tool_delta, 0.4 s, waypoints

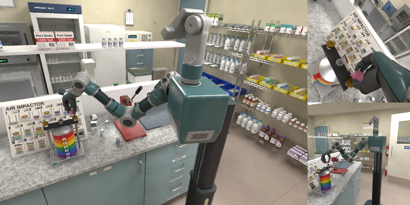R -433 509 864, 1 100 0, -87 1 50, 23, tips 15 28 124, 22 65 125, 3 68 125, -12 60 122, -28 62 110. Base. Camera 789, 2 45 89, 100 -5 0

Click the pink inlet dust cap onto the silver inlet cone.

R543522501499500512485t503528490i499484495m501489496r500500500 B500500500
